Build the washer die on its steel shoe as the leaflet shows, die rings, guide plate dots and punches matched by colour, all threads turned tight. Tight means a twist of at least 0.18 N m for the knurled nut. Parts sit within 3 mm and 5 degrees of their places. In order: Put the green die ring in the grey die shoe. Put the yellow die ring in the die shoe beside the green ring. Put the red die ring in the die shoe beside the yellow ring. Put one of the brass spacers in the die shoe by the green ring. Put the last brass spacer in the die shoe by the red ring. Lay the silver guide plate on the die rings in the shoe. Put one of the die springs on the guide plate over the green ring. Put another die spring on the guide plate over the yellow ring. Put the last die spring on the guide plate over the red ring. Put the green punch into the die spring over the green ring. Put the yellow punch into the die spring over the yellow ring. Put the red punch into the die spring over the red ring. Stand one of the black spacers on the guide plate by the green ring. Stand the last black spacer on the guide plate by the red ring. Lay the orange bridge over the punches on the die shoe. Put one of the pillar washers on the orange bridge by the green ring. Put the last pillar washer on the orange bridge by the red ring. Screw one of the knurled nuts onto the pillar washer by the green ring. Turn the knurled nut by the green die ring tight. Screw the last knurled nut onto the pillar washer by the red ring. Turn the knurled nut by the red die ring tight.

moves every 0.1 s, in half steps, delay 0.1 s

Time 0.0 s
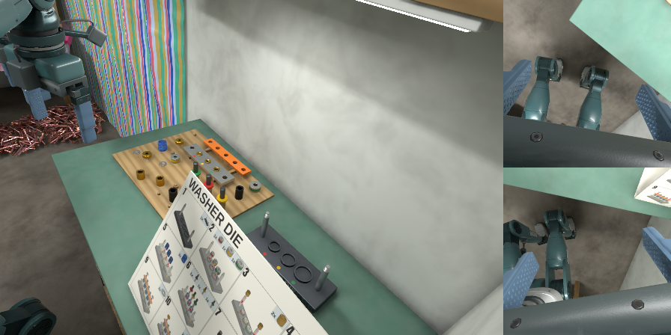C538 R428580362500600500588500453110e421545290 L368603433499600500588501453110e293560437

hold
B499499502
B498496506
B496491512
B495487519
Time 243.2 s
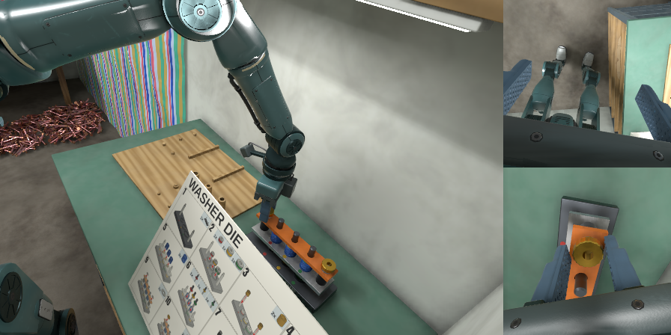C538 R526635374500600500534500594036e486520354 L330554423500600499594501533110e277512371

R499500498500392500500
R500500500500392500500
R500500500500392500500e505512465
R500500500500392500500
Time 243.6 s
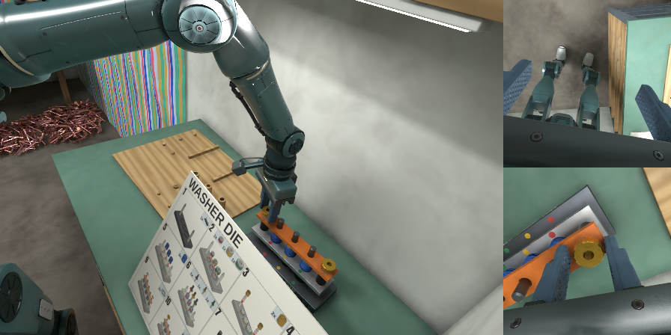C538 R526635374500600500464500593036e487521348 L330554423500600500594501533110e277512371

R499500498499392498500
R500500500499392498500
R500500500500392500500
R500500500500392500500
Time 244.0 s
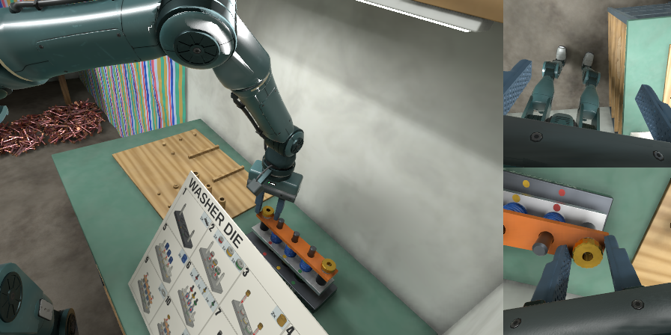C538 R526635374500600500404500528036e488524342 L330554423500600499594501533110e277512371

R500500500500392500500e501518466
R499500498500400500500
R502500499500438500500
R500500500500478500500
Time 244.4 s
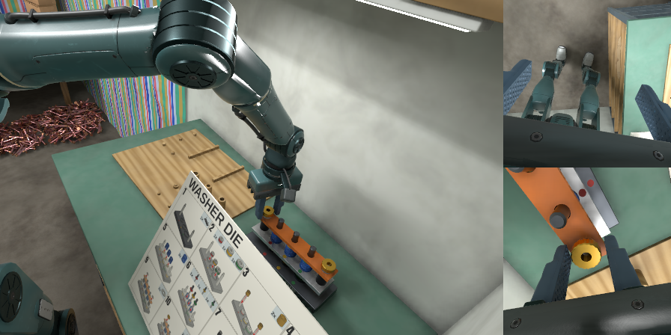C538 R526635374500600500408500460036e488528335 L330554423500600500594501533110e277512371

hold
R500500500500500500483
hold
hold
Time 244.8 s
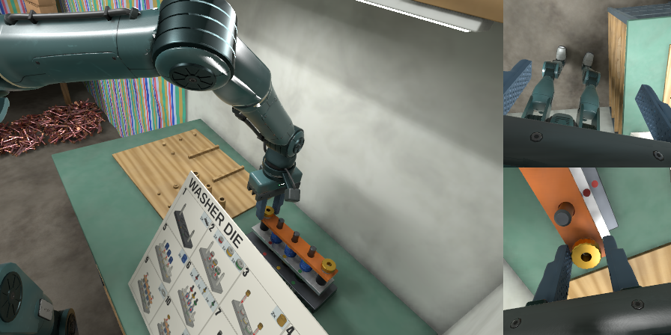C538 R526635374500600500413500451030e488528335 L330554423500600500594501533110e276512371

hold
R497500499500508500500
R497500499500546500500
R498500501501586502500
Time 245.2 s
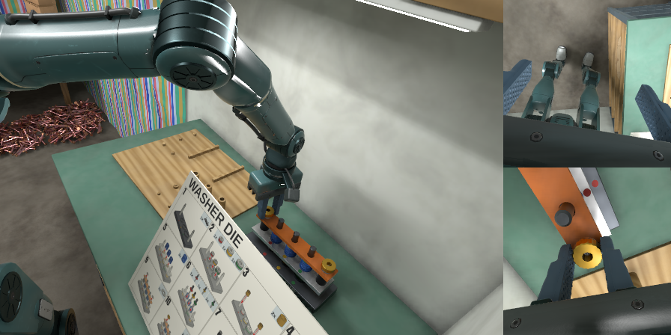C538 R526635374500600500412500453028e488528335 L330554423499600499594501533110e276512371

R498500501501604502500
R498500501501606502500
R500500500499606503500e498488524
R500500500499606503500
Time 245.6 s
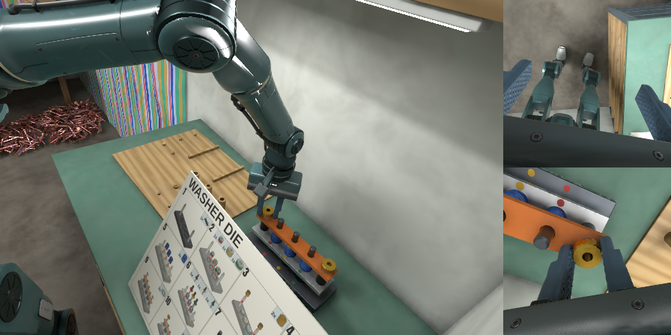C538 R526635374500600501405500531028e488524340 L330554423500600500594501533110e276512371

R501500502500606500500
R503500501500606500500
R503500501500606500500
R502500499500608500500
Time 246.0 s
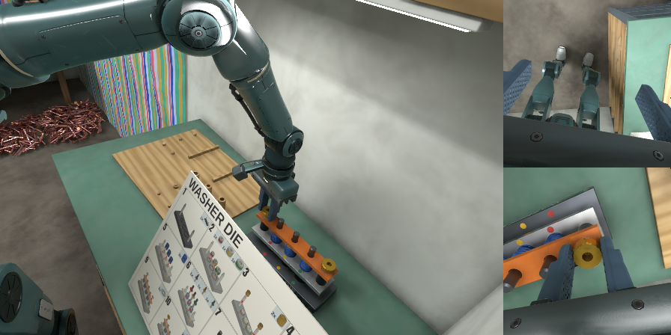C538 R525635374500600500447500585028e487522347 L330554423500600500594501533110e277512371

R504500499500608500500e497494522
R504500499501606502500
R504500499500606500500
R503500497500608500500
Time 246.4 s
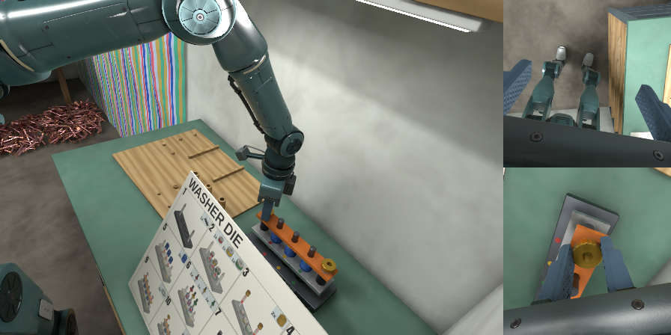C538 R525635375500600500534500594028e486520352 L330554423500600500594501533110e277512371

R503500497500608500500
R503500497500600500500
R501500497498564501500
hold
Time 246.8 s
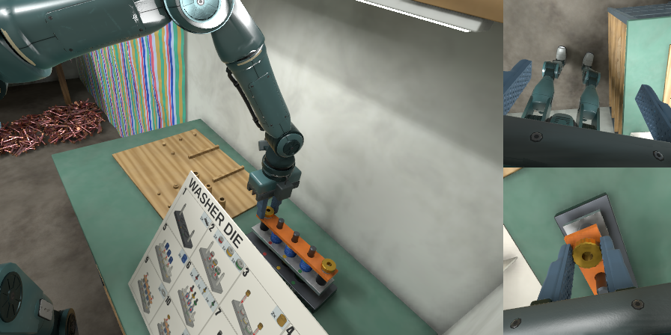C538 R526635375500600501588500547028e485519359 L330555423499600499594501533110e277512371

hold
R501500496500502500500
hold
hold
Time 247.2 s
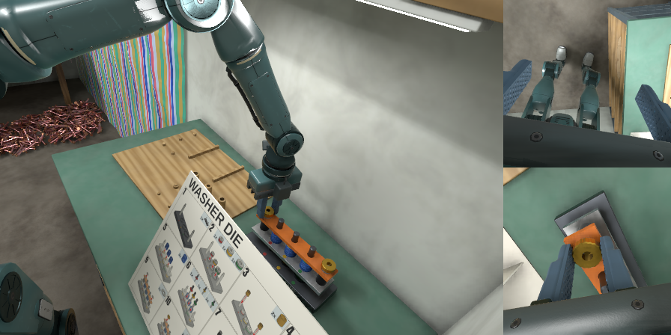C538 R526635375500600500590500544028e485519360 L330555423500600499594501533110e277512371

R501500497500530500500
R501500497500560500500
R501500497498570501500
R499500496498566501500
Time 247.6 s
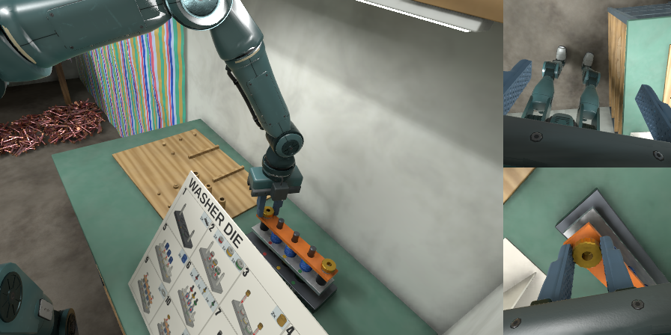C538 R526635374500600500598500517028e484519361 L330555423500600499594501533110e277512371

R499500498500544500500
hold
R499500498
hold
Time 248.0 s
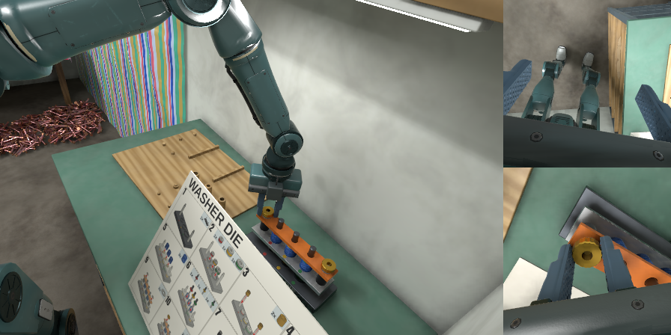C538 R526635374500600500600500493028e484519364 L330554423499600500594501533110e277512371

R499500498500508500500
R499500498500532500500
R499500498500558500500e499502509
R499500498498570501500
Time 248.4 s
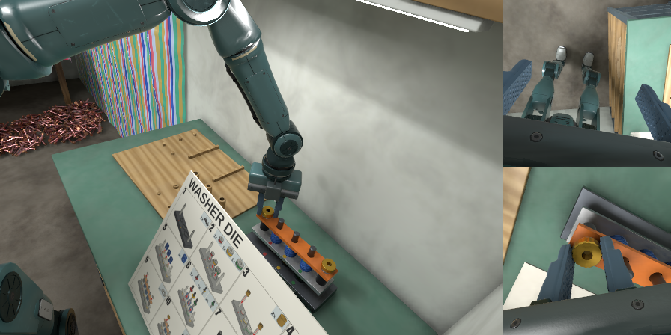C538 R526635374501600500598499479029e483518365 L330554423499600500594501533110e277512371

R498502501501568502500
R501502502500544500500
R501500502500516500500
hold
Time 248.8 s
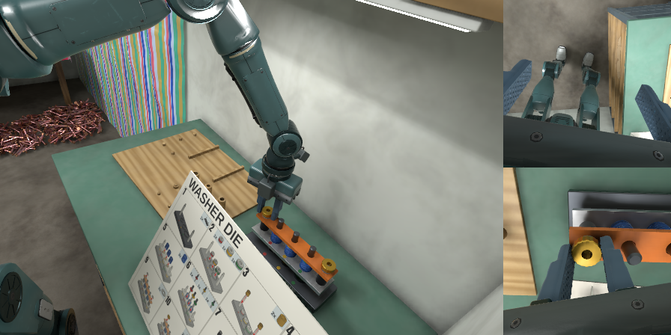C538 R526635374500600499583499444028e483519367 L330554423500600500594501533110e277512371

hold
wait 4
R501500502500530500500
R501502502500558500500
R501502502501572502500
